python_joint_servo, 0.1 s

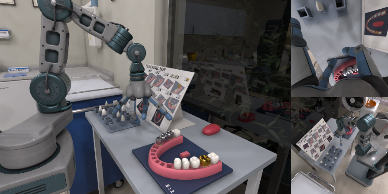R joints -60 74 4 124 5 49 37, 445 42 88, 4 -7 -100, 56 -82 8, 160, tips 0 -126 136, 24 0 158, 0 125 137, -25 0 158. Torso joints 591. Base. Camera 142 -542 383, 46 83 -30, 87 -49 0
arm.servo_j([-1.042, 1.300, 0.069, 2.160, 0.087, 0.855, 0.645])
arm.gripper.move(0.160)
arm.move_thumb(0.000, -0.126, 0.136)
arm.move_index(0.024, 0.000, 0.158)
arm.move_middle(0.000, 0.125, 0.137)
arm.move_ring(-0.025, 0.000, 0.158)
torso.move(0.591)
base.move(0.000, 0.000, 0.000)

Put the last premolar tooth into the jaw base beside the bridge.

arm.servo_j([-1.119, 1.223, 0.087, 2.138, 0.092, 0.868, 0.873])
arm.move_middle(0.000, 0.125, 0.136)
arm.move_ring(-0.024, 0.000, 0.157)
